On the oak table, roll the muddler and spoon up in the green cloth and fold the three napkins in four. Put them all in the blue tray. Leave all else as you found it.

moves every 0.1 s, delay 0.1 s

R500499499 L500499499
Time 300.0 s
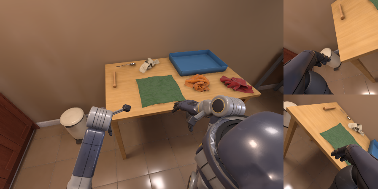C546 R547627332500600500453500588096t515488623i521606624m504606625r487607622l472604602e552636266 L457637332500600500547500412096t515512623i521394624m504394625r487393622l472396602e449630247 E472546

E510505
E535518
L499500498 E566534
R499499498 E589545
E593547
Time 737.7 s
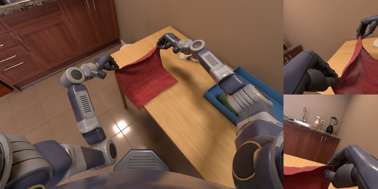C560 R526628406447579531468448579000t520546622i521558626m504551624r487549621l473551609e590596297 L466625362543584533485543411000t515457625i523451625m504450627r488453621l472451609e463629259 E500560

R498507501501501499500e495501502 L498507501500498502500
R501504497501501499500 L502505496500498502500
R505502492501500499500 L505504492500498501500
R508501488500499499500 L509502487500498501500
R511501485500499498500 L511501483501498501500
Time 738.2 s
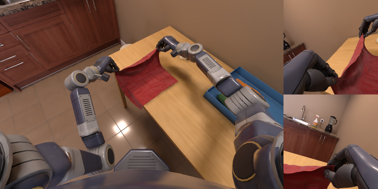C560 R527632405449580533468447579000t520546622i521558626m504551624r487549621l473551609e588598296 L466629361540585534488542410000t515457625i523451625m504450627r488453621l472451609e461630255 E500560

R513501482500499498500 L513501481501498500500
R514501481500498499500 L514502480500498500500
R513501481500498499500 L515502480500498501500
R513502481500498498500 L515503480500498501500
R513503482e512500487 L514504481500498501500
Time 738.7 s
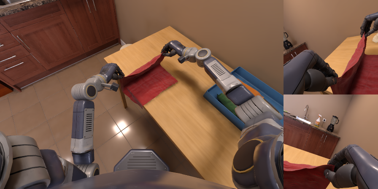C560 R535633396451581532464448578000t520546622i521558626m504551624r487549621l473551609e596600289 L474630352537586537491542410000t515457625i523451625m504450626r488453621l472451609e449632241 E500560

R512505483500498499500e509501488 L513506481500498501500
R511506484499497499500e505505488 L513508481501498501500
R511509484499497499500e504507488 L514511480501497502500
R512510484500497499500 L514512480501497502500
R511512484500497498500 L514514481502497501500
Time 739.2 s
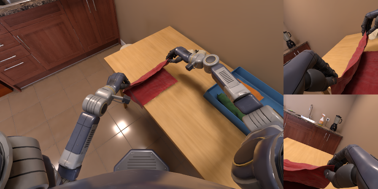C560 R542637387451582529460449576000t520546622i521558626m504551624r487549621l473551609e601602281 L482634341532586539494543410000t515457625i523451625m504450626r488453621l472451609e433630232 E500560

R511513484500497498500 L513515482502497501500
R510513485500497499500 L512516483501497502500
R509514487501498499500 L511517484501497502500
R509516487501498499500 L511519484502496501500
R509517487501498499500 L511521485502496501500e495497497
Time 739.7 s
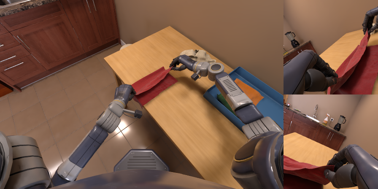C560 R548645379452583528455450574000t520546622i521558626m504551624r487549621l473551609e601607273 L489644332527586544497546411000t515457625i523451625m504450626r488453621l472451609e426627226 E500560

R508517488502498498500 L510522486502496502500
R507517489 L509521488502496502500
R507515490501499499500 L507519490502497502500
R505512492501499499500e497504495 L506516491502498501500
R504510493501499499500e498503496 L504514493502498501500
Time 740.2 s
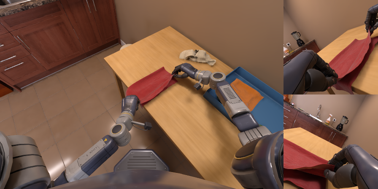C560 R552655373453584529452449571000t520546622i521558626m504551624r487549621l473551609e598613267 L494655326521585549501550413000t515457625i523451625m504450626r488453621l472451609e425626225 E500560

R503509494501499500500e497504497 L503513494502498501500
R502507495502499500500e497504498 L503512494502498501500
R502506496 L502510495
R501504497 L502506497501499500500
R500502498 L501503498
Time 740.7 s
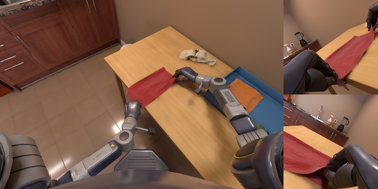C560 R554659371453583530450447569000t520546622i521558626m504551624r487549621l473551609e596614265 L496662323519583552503552415000t515457625i523451625m504450626r488453621l472451609e425626226 E500560

hold
L499500499
hold
L499500499
R500499499501500500500t498519491i499482493m501496498 Lt503472487i496515493m500508495
Rt497510496i499487496m500499499r500503500l499503500 Lt502484493i498508497m500503497r500496501l500496500
Rt495496500i499496498m500505500r500508500l500506500 Lt501499498i498498499m500496498r500492500l500494500
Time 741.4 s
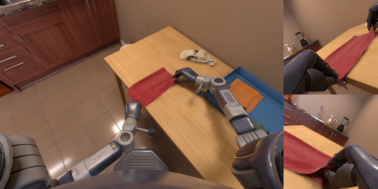C560 R554660371453583530450447569000t520546622i522558626m504551624r487549621l473551609e596615265 L496662323518583552504553415000t515457625i523451625m504450626r488453621l472451609e425626226 E500560

Rt494491502i499500499m500506501r500509500l500506500 Lt500508500i498491501m501492500r500489501l500492500
Rt495488502i499502499m500508501r500509500l501507500 Lt501507500i498493499m501494500r500493500l501494500
R500500499501500501500t497489502m500505501l500507500 Lt503509500i498486500m500493500r500494500l500494500
Rt499494501i500504500m500504501r500504500l500507500 Lt501506500i499490499m500496500r500496500l500494500
Rt500498500m500502500 L499500499i500494500m500496500r500496500l500494500
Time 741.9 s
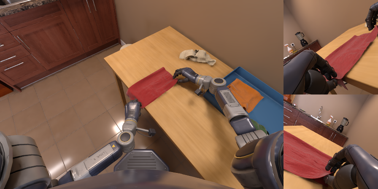C560 R554660371453582531451446568010t515534624i521559625m504560625r487560621l473560609e596615265 L496662323518583552504553415006t515464624i521444626m504442625r488442622l473442609e425626226 E500560

Rt501498500i500503500m500503500r500503500l500504500 Lt500503500i500498500m500496500r500496500l500494500
Lr500497500
L500500499l500498500
Ri500501500
R500499499
hold
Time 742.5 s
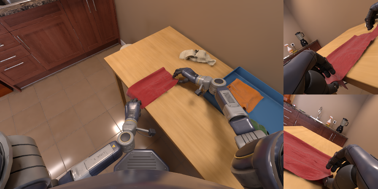C560 R554660371452582531451446568018t515530625i521563625m504563625r487563621l473566609e595615265 L496663323518583552504553415018t515469624i521437626m504436625r488437622l472434609e425626226 E500560

hold
R501499498t500499500i500501500m500501500r500502500l499501500 L499499497t500502500i500499500m500499500r500498500l500499500
R503498497t500497500i500503500m500503500r500503500l499503500 L499499494501500500500t500503500i500497500m500497500r500497500l500497500
R505497495 L499498492501501500500m500498500
R507495494t500497500i500503500m500503500r500503500l500503500 L498498490t500503500i500497500m500497500r500497500l500497500
R507494493 L497498489501501500500
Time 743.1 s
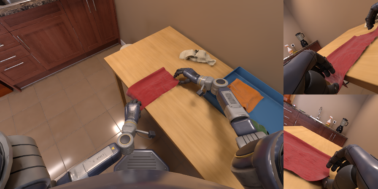C560 R557659369452582531451446568023t515528625i521566625m504566625r487566621l472569609e596615263 L496662321519583553503553415023t515472624i521434626m504434625r488434622l472431609e424626226 E500560

R507494492t500497500i500502500m500503500r500503500l500502500 L496497489t500503500i500498500m500497500r500497500l500498500
R507494491i500502500m500502500 L495497489501501500500
R506493491500501500500t500497500i500503500m500503500r500503500l500503500 L495496490t500503500i500497500m500498500r500498500l500497500
R505489489500502500500l500502500 L493495490501502501500l500498500
R504485486499504499500t500497500i500503500m500502500r500502500l500503500e508497481 L491493490501504501500t500503500i500497500m500498500r500498500l500497500
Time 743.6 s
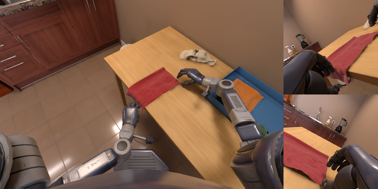C560 R560656365453582532452446569030t515524625i521569625m504570625r487570621l472572609e598615259 L494660315520582554502555416030t515476624i521431626m504431625r488430622l472428609e419623223 E500560

R504482484499506498500t500498500e510495477 L489491488502505501500m500498500
R504479483499507497500t500497500i500502500m500502500r500502500l500503500 L488490487502505502500t500503500i500498500m500497500r500497500l500497500
R503478482498508497500 L487490488502505502500
R502478482497508498500t500498500i500502500m500503500r500503500l500502500 L488490489502505501500t500503500i500498500m500497500r500497500l500498500
R501480484498508498500 L489491490502505501500t500502500
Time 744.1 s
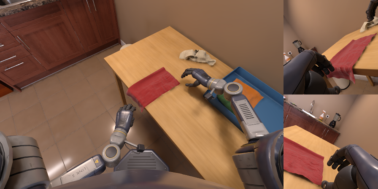C560 R563645357461585535459450576036t515521625i521572625m504572625r487573621l472575609e602613245 L488655310522581555492557418036t515479624i521428626m504427625r488427622l472425609e411617218 E500560

R501483487498507498500t500497500i500503500m500503500r500503500l500502500e513485484 L490492491502505502500t500502500i500497500m500498500r500498500l500498500
R500487490498505499500l500502500e512487490 L493494493501504501500l500498500
R500491493499503500500e507492493 L496496496m500499500r500499500
R500495496 L498498498500501500500
hold
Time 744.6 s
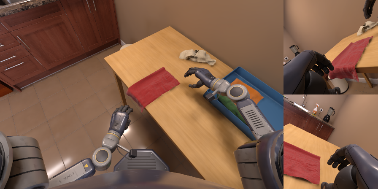C560 R564638351466587536466453581042t514518625i521575626m504575625r487576621l472578609e608607238 L485652306524580554486559420041t515481624i521425626m504425625r487425622l472422609e404610215 E500560

hold
hold
hold
B500502498
B501508491
B502516482
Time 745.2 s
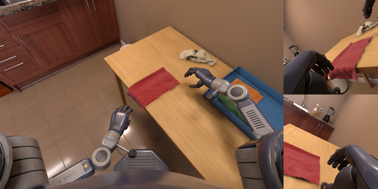C560 R564638351466587536466453581042t514518625i521575626m504576625r487576621l472578609e608606238 L484652306524580554485559420041t515481624i521425626m504425625r487424622l472422609e403610215 E500560

B503525473
B504533465
B505540456
L498500499 B507546449
B508552443
